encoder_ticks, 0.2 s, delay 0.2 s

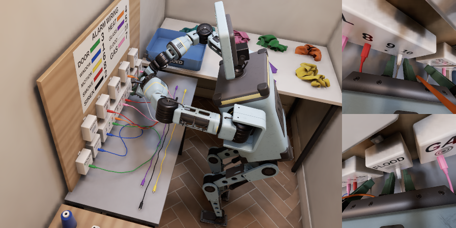R joints 135 41 -119 96 -118 39 -101, 676 -202 881, 64 19 -74, 0 -97 -24, 23. L joints 123 3 -104 73 55 -52 95, 676 -86 874, 65 -26 -72, -1 -94 34, 23. Torso joints 354. Base. Camera 248 1186 1975, 11 -72 -69, -97 -22 9
3589,2509,691,3145,709,2497,904,23,3444,2079,863,2879,2674,1462,3130,23,354,0,0,2048

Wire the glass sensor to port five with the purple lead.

3616,2526,679,3187,699,2515,934,23,3472,2101,855,2950,2667,1432,3182,23,354,0,0,2048
